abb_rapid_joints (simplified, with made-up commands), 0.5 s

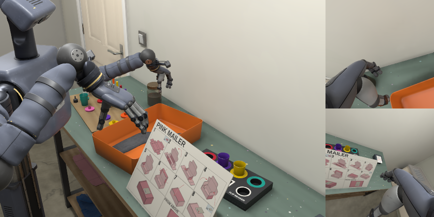R joints 89 54 -50 122 -99 100 -132, 459 -200 1321, 0 0 -100, 97 26 0, 96, tips 15 -12 123, 21 106 124, 4 106 125, -13 107 122, -28 104 102. L joints -24 52 45 109 28 -92 53, 339 651 1066, 1 0 -100, -34 -94 0, 58, tips 15 -10 125, 24 -83 125, 6 -83 125, -10 -41 66, -21 -40 59. Torso joints 832. Base. Camera 796 -971 1783, -25 86 -44, 96 27 -2
T_ROB_R: MoveAbsJ [89.2,54.3,-50.1,122.1,-98.7,100.0,-132.4], v10, fine, tool0;
T_ROB_R: g_MoveTo 96.0;
T_ROB_R: Set_thumb [14.9,-12.0,123.1];
T_ROB_R: Set_index [21.1,105.6,124.2];
T_ROB_R: Set_middle [3.9,106.3,125.3];
T_ROB_R: Set_ring [-12.5,106.7,121.6];
T_ROB_R: Set_little [-28.1,104.4,102.2];
T_ROB_L: MoveAbsJ [-23.9,51.6,44.8,109.1,28.4,-91.5,53.3], v10, fine, tool0;
T_ROB_L: g_MoveTo 58.0;
T_ROB_L: Set_thumb [14.9,-10.3,124.7];
T_ROB_L: Set_index [23.7,-83.3,125.3];
T_ROB_L: Set_middle [6.3,-83.2,125.3];
T_ROB_L: Set_ring [-9.8,-40.7,66.2];
T_ROB_L: Set_little [-21.0,-39.6,59.5];
Set_torso [831.5];
Set_base [0.0,0.0,0.0];

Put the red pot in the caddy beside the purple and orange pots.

T_ROB_R: MoveAbsJ [89.2,54.4,-50.1,122.2,-98.8,100.0,-132.4], v10, fine, tool0;
T_ROB_L: MoveAbsJ [-32.0,44.2,61.9,106.0,25.5,-92.0,48.8], v300, fine, tool0;
T_ROB_L: g_MoveTo 58.6;
T_ROB_L: Set_thumb [15.0,-10.0,124.7];
T_ROB_L: Set_index [23.6,-83.5,125.3];
T_ROB_L: Set_middle [6.2,-83.7,125.3];
T_ROB_L: Set_little [-21.2,-39.6,59.2];
